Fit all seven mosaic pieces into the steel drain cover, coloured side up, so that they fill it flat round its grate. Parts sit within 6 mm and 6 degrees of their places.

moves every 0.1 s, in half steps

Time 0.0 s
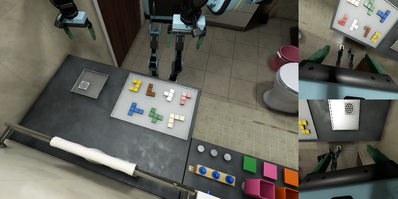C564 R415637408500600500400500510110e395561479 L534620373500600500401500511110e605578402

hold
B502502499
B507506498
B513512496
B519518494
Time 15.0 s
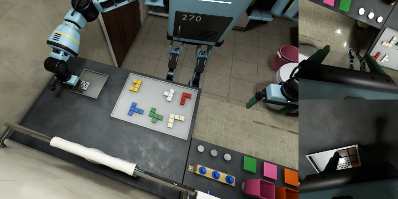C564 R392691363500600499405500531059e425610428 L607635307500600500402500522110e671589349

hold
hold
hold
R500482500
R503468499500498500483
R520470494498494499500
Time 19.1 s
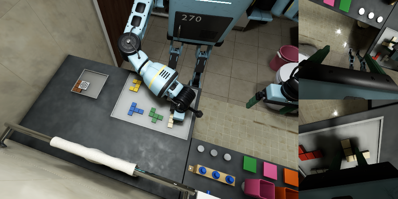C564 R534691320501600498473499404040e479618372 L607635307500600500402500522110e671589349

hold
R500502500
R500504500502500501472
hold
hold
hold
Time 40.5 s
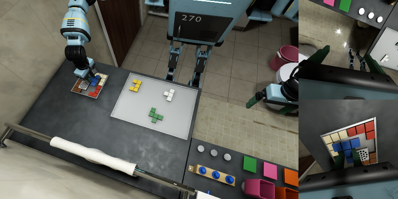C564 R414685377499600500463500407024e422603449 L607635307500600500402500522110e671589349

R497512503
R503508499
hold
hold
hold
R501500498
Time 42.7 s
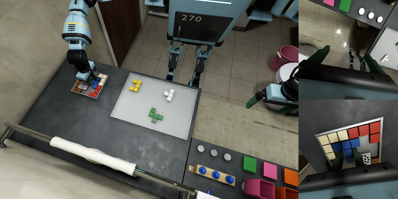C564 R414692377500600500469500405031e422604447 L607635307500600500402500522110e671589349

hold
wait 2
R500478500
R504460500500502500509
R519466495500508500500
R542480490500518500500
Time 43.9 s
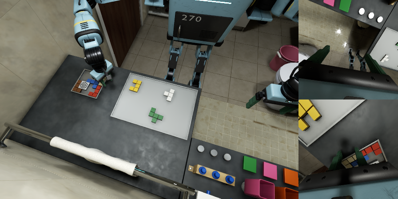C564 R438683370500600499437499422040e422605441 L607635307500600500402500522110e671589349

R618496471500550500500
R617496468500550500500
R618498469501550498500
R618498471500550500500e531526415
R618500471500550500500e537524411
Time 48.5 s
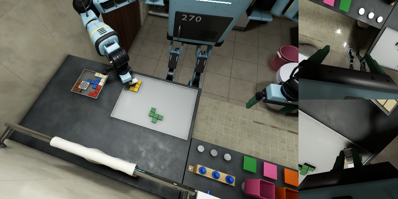C564 R466682366500600499456501590024e425612430 L607635307500600500402500522110e671589349

R385498537500540500500
R386500535500540500500
R385502537500540500500
R385502537500540500500
R385502537500540500500
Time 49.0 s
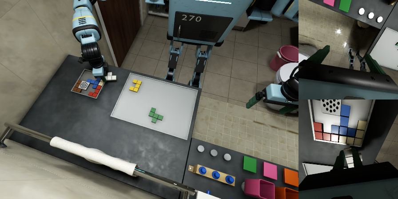C564 R431682378500600499497501600024e422604450 L607635307500600500402500522110e671589349

R387504538499540502500
R390506537499540502500
R396508533500538500500
R421510526500528500500
R447510516500518500500
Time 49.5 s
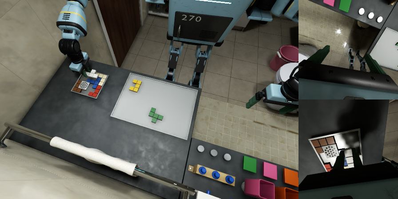C564 R406684386500600499528501596024e422601456 L607635307500600500402500522110e671589349

R475510507
R495512502
hold
R500502500
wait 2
R500500500
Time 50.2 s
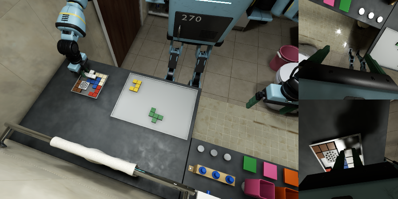C564 R403687387500600499531501595024e422601456 L607635307500600500402500522110e671589349

R499502502
R499504502501500503500
R497504501
R500506500
R500508500
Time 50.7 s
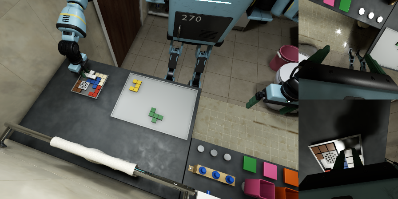C564 R402688387499600500531501595024e422602456 L607635307500600500402500522110e671589349

R500508500
R500508500
R500510500
R503510499
R504508500
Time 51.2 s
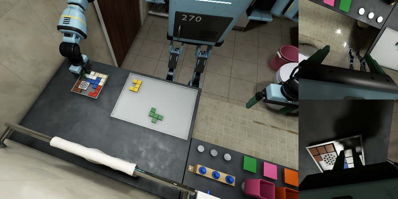C564 R403691387499600500531501595024e422603455 L607635307500600500402500522110e671589349

R503506499
hold
hold
hold
R500498500500502500510
R500498500500502500507
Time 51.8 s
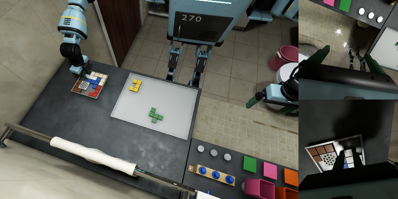C564 R403691387499600500531501595032e422603454 L607635307500600500402500522110e671589349

R500500500
hold
hold
hold
R500480500
R503464499500498500509
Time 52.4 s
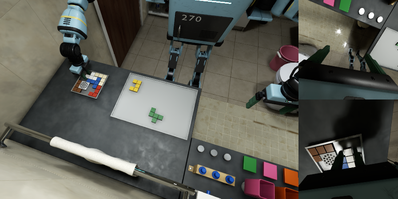C564 R403690387499600500531501595031e422602455 L607635307500600500402500522110e671589349

R518468488500492500500
R538480473500484500500
R565488452500472500500
R586490437501462498500e499514458
R601490429501456498500
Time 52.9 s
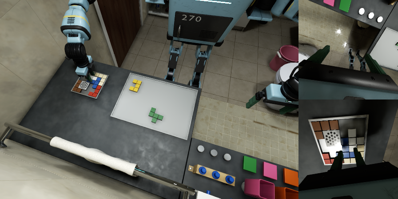C564 R414684380499600499515501599033e422603451 L607635307500600500402500522110e671589349

R603490425500456500500
R605496426500456500500
R607496425500454500500
R606496427500454500500
R605498424500454500500e528524407
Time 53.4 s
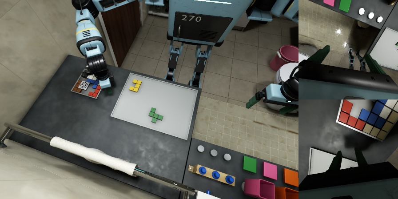C564 R446682357499600499468500595040e425612430 L607635307500600500402500522110e671589349

R603498425500456500500e535520404
R605500426500454500500e543518403
R606502427500454500500
R606502427500454500500
R606504427500456500500
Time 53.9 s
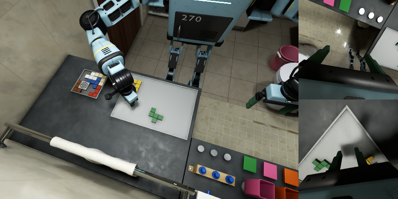C564 R475682336499600500430500572040e438617403 L607635307500600500402500522110e671589349

R605506426500456500500
R601508429500456500500
R595508433500458500500e585502426
R572510451500470500500e569498447
R548510466498480499500
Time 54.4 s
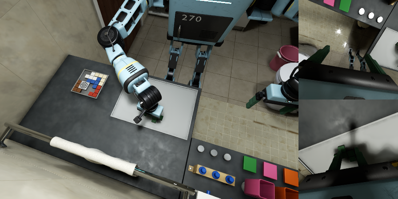C564 R500684318499600500409499540040e459619382 L607635307500600500402500522110e671589350

R522510485498490499500
R506504496
R498500499500500500500
hold
hold
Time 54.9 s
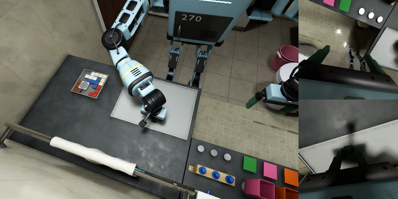C564 R503685316499600500407499536040e462620380 L607635307500600500402500522110e671589350

R502508501
R502518501
R502524501
R501522498
R500518500500502500500
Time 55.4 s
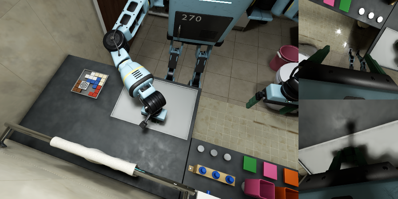C564 R504690316499600500407500536040e464622380 L607635307500600500402500522110e671589350

R502512501
R500506500
hold
hold
R500500500
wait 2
R501496503501500498472
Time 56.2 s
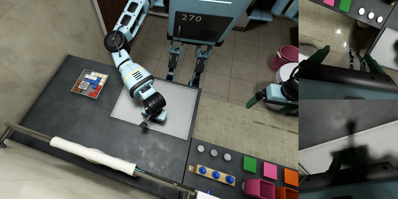C564 R504691316499600500407500537040e464623380 L607635307500600500402500522110e671589350

hold
hold
hold
hold
hold
R500480500
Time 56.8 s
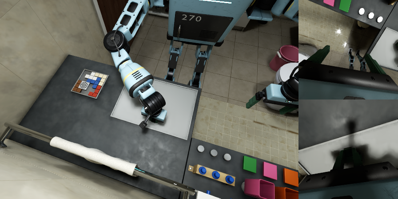C564 R504691316500600500407500537024e464623381 L607635307500600500402500522110e671589350

R497464501
R483466508500492500500
R463480519500480500500
R435484533500466500500e440482537
R412486547501454498500e425478552
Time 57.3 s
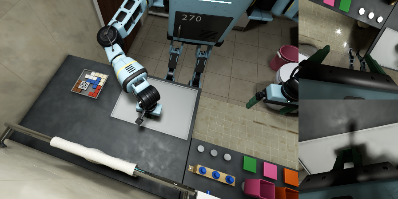C564 R496684320500600500403500523024e455619385 L607635307500600500402500522110e671589350

R400490554501448498500
R397492555500446500500
R395494555502444501500
R395496555502444501500
R397498555502444501500e449478572
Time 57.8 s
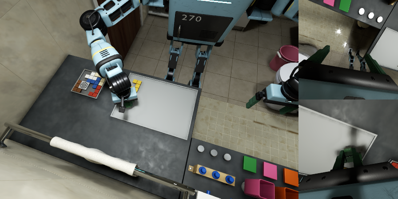C564 R467682335500600500404500471024e436614405 L607635307500600500402500522110e671589350

R397500555500444500500e455476572
R395500555500444500500
R395500555502444501500
R394504556501444503500
R395506555499444502500
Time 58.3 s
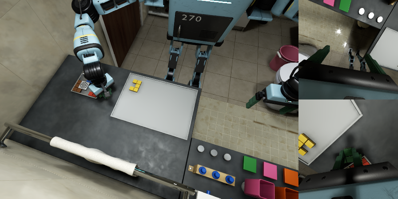C564 R438682351500600500433500426024e426609425 L607635307500600500402500522110e671589350

R401508552500446500500
R407510549502450501500
R427510538501460503500
R452512525499474502500
R477514514500486500500
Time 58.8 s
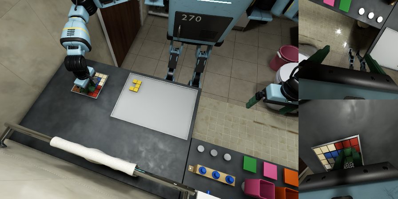C564 R416685362499600499468499405024e423607436 L607635307500600500402500522110e671589350

R493512506
hold
R501502498
hold
hold
hold
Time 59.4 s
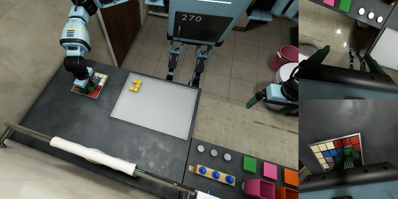C564 R415687363499600500469500405024e423608436 L607635307500600500402500522110e671589349

R501502498498500499500
R502504496
R501504498498498499500
R500504500
R500506500
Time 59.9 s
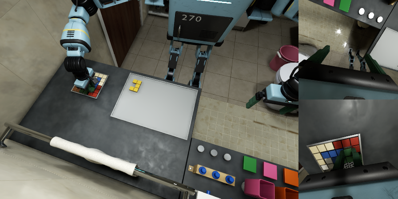C564 R416688363500600498470498405024e423608436 L607635307500600500402500522110e671589349

R500508500
R500508500
R500506500
R500506500500500500500
R500504500
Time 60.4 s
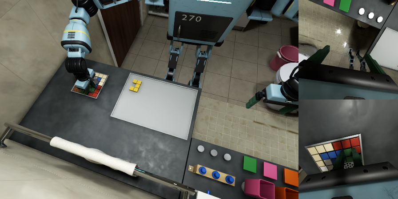C564 R416690363500600498470498405024e423609436 L607635307500600500402500522110e671589349

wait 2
R500500500
hold
R500500500500500500510
R500500500500500500507
hold
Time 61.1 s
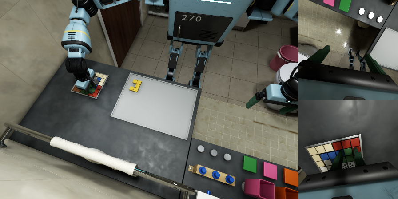C564 R416690363500600498470498405031e423609436 L607635307500600500402500522110e671589349

hold
hold
hold
R500486500e498488499
R503472499500498500509
R519470502500486500500
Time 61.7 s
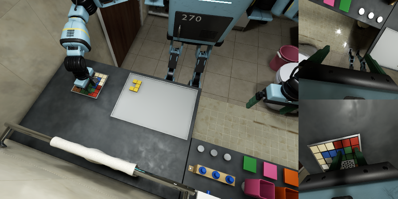C564 R416686363500600498472498404040e423607436 L607635307500600500402500522110e671589350

R543478506500470500500
R577480508500448500500
R604484511500428500500
R619488513500418500500
R623492513503416499500
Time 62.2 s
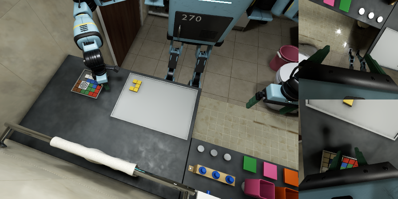C564 R442682365500600498532498405040e423606439 L607635307500600500402500522110e671589349

R625498513503416499500
R625502513500414500500e507508464
R621506514500416500500e510510452
R613508512501424498500
R587514510503442499500
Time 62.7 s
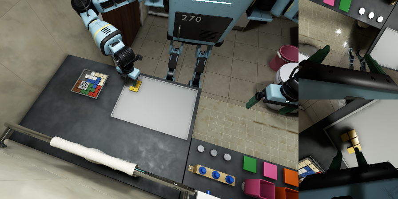C564 R472683369501600499587499450040e425609428 L607635307500600500402500522110e671590349

R555514504500462500500
R529512504500480500500
hold
hold
hold
hold
